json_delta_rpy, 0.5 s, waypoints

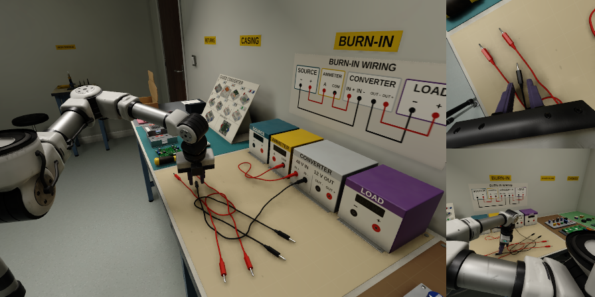R 660 19 37, 17 29 -94, 88 -48 1, 26. Base. Camera 307 -539 466, 58 69 -43, 76 -65 -2

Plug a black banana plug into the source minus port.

{"arm": {"position": {"x": 6.6, "y": 13.7, "z": -24.6}, "rotation": {"roll": 0.0, "pitch": 0.0, "yaw": -1.5}}, "base": {"forward": 0.5, "left": -0.3, "turn_left": 0.0}}
